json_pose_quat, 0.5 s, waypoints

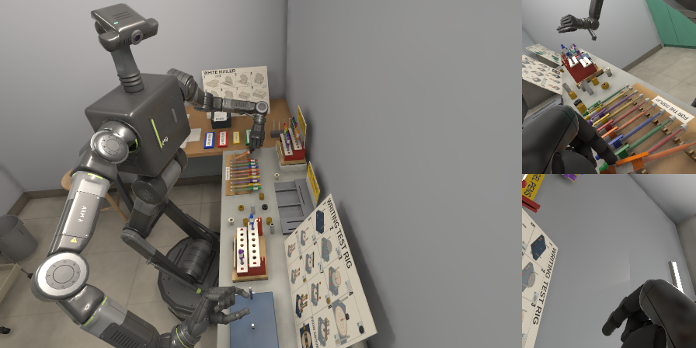R 457 -430 235, 96 21 16, -26 87 42, 9, tips 15 30 124, 16 64 125, 6 44 74, -10 41 66, -21 39 60. L 229 391 67, -12 -30 -94, -18 94 -28, 3, tips 15 -33 125, 16 -59 126, 6 -44 73, -9 -40 64, -22 -39 58. Base. Camera 599 -689 928, -21 71 -67, 97 25 -4
{"right": {"position": [0.457, -0.430, 0.235], "rotation": [0.723, 0.074, 0.643, 0.243], "gripper": 0.009, "thumb": [0.015, 0.030, 0.124], "index": [0.016, 0.064, 0.125], "middle": [0.006, 0.044, 0.074], "ring": [-0.010, 0.041, 0.066], "little": [-0.021, 0.039, 0.060]}, "left": {"position": [0.229, 0.391, 0.067], "rotation": [0.075, 0.082, -0.983, 0.149], "gripper": 0.003, "thumb": [0.015, -0.033, 0.125], "index": [0.016, -0.059, 0.126], "middle": [0.006, -0.044, 0.073], "ring": [-0.009, -0.040, 0.064], "little": [-0.022, -0.039, 0.058]}, "base": [0.000, 0.000, 0.000]}

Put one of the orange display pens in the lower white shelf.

{"right": {"position": [0.457, -0.429, 0.235], "rotation": [0.722, 0.073, 0.644, 0.242], "gripper": 0.010, "index": [0.015, 0.065, 0.125], "middle": [0.006, 0.044, 0.073]}, "left": {"position": [0.226, 0.390, 0.073], "rotation": [0.077, 0.079, -0.985, 0.135], "gripper": 0.001, "thumb": [0.015, -0.034, 0.124], "index": [0.016, -0.057, 0.125], "ring": [-0.010, -0.040, 0.064], "little": [-0.021, -0.039, 0.059]}}
